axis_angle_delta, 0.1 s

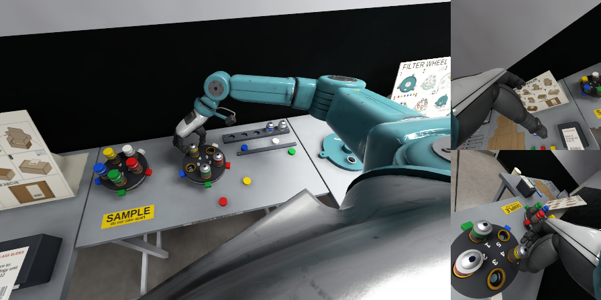R 468 -131 121, 0 0 -100, 17 99 0, 38, tips 15 20 124, 24 73 126, 6 73 126. L 446 351 529, 0 0 -100, -100 0 0, 96, tips 15 12 123, 21 -106 124, 4 -106 125. Base. Head -31 54. Camera 104 -38 589, 51 -31 -81, -52 -85 0

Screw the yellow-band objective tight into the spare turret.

right position: 0.1 0.1 0.0; rotation: 0.00 0.00 1.00 26.0; gripper: 3.8; thumb: 0.0 0.0 0.0; index: 0.0 -0.1 0.0; middle: 0.0 0.0 0.0
left position: 0.0 0.0 0.0
base: 0.0 0.0 0.0
head: 0.2 0.0
